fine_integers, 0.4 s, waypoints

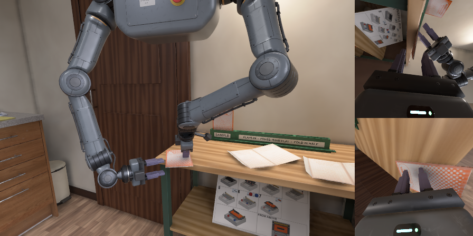R 135 -7 825, 57 19 -80, -76 -26 -60, 26. L 15 68 801, 62 -78 0, 0 0 100, 44. Base. Camera -692 -223 1164, 94 28 -21, 28 -96 -3
13465,-686,82536,-20980,15001,-5000,2633,1519,6816,80076,15101,5274,5284,4355,0,0,0

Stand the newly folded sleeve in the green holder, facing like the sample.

13080,-753,82050,-21079,15024,-4906,2761,5036,2412,80087,15013,5264,5281,2355,2,-1,0
